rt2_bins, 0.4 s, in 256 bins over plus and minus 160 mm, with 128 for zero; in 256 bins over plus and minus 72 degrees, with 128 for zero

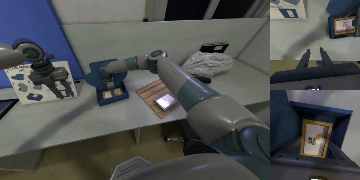R 689 -26 17, 0 0 -100, -100 -1 0, 120. L 588 227 213, 0 0 -100, 2 -100 0, 44. Base. Head -20 46. Camera 132 -26 612, 65 -24 -72, -34 -94 0

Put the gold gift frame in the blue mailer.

0 128 128 146 128 129 128 0 128 128 128 128 128 128 167 128 128 128 128 128
